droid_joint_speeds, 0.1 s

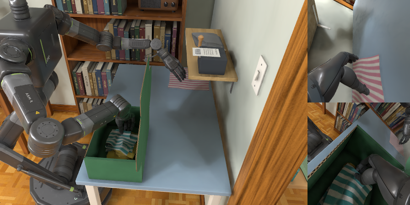R joints 58 51 -78 104 83 -59 -39, 390 -169 802, -1 -17 -99, 8 98 -17, 0, tips 17 43 123, 21 58 126, 4 55 125, -12 51 122, -27 53 109. L joints 48 28 -29 53 67 -49 -80, 674 302 818, 47 19 -86, -44 90 -4, 96, tips 15 12 123, 21 -106 124, 4 -106 126, -13 -107 122, -28 -103 103. Torso joints 310. Base. Camera 526 -984 1623, 1 78 -62, 100 0 1

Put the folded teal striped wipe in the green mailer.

[-0.01, 0.01, 0.02, 0.01, 0.02, 0.03, -0.02, 1.00, -0.005, -0.070, 0.017, 0.003, 0.054, 0.010, -0.003, 0.043, 0.010, 0.000, 0.045, 0.000, -0.005, 0.045, 0.005, 0.00, 0.00, 0.00, 0.00, 0.00, 0.00, 0.00, 0.00, 0.000, 0.000, 0.000, 0.000, 0.000, 0.000, 0.000, 0.000, 0.000, 0.000, 0.000, 0.000, 0.000, 0.000, 0.000, 0.000, 0.000, 0.000, 0.00]
